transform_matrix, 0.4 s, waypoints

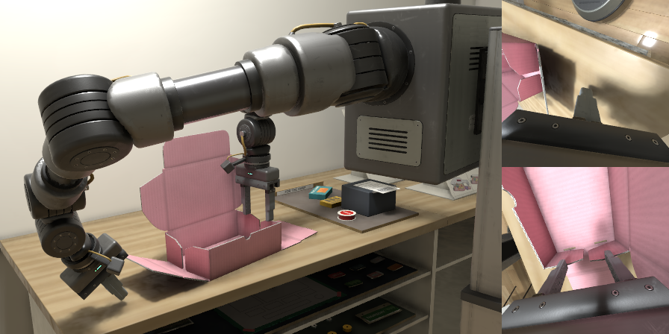R 496 19 82, 0 0 -100, 100 0 0, 70. L 471 438 28, 14 -56 -81, 10 83 -55, 0. Base. Camera -383 914 492, 69 -69 -23, -71 -70 -3
right matrix: 0.002 1.000 0.003 0.496 1.000 -0.002 -0.003 0.019 -0.003 0.003 -1.000 0.082; gripper: 0.070
left matrix: -0.985 0.103 0.140 0.471 0.006 0.826 -0.564 0.438 -0.174 -0.554 -0.814 0.028; gripper: 0.000
base: 0.000 0.000 0.000

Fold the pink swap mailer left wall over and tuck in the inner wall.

right matrix: 0.001 1.000 0.001 0.497 1.000 -0.001 -0.002 0.019 -0.002 0.001 -1.000 0.077
left matrix: -0.985 0.094 0.144 0.472 0.002 0.842 -0.540 0.397 -0.172 -0.532 -0.829 0.034
